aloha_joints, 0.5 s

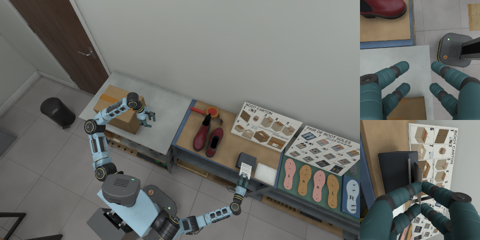R joints 12 18 32 82 77 -51 -67, 613 -458 119, 97 22 -14, 14 3 99, 0, tips 18 -3 130, 19 7 130, -19 6 130, -19 -5 130. L joints 121 57 -88 89 122 -101 52, 464 233 386, 6 -34 -94, -99 -16 0, 30, tips 19 23 131, 19 -23 131, -19 -23 131, -19 23 131. Torso joints 720. Base. Camera 160 -251 1482, 35 28 -89, 61 -79 0
[2.105, 0.987, -1.539, 1.562, 2.126, -1.771, 0.899, 0.27, 0.019, 0.023, 0.131, 0.019, -0.023, 0.131, -0.019, -0.023, 0.131, -0.019, 0.023, 0.131, 0.216, 0.314, 0.561, 1.437, 1.341, -0.883, -1.165, 0.00, 0.018, -0.003, 0.130, 0.019, 0.007, 0.130, -0.019, 0.006, 0.130, -0.019, -0.005, 0.130, 0.720, 0.000, 0.000, 0.000]

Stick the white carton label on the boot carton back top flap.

[2.105, 0.987, -1.540, 1.561, 2.125, -1.771, 0.898, 0.27, 0.019, 0.023, 0.131, 0.019, -0.023, 0.131, -0.019, -0.024, 0.132, -0.019, 0.024, 0.131, 0.143, 0.441, 0.628, 1.773, 1.273, -1.037, -0.778, 0.00, 0.018, 0.017, 0.119, 0.019, -0.020, 0.112, -0.019, -0.022, 0.112, -0.019, 0.021, 0.113, 0.721, 0.000, 0.000, 0.000]
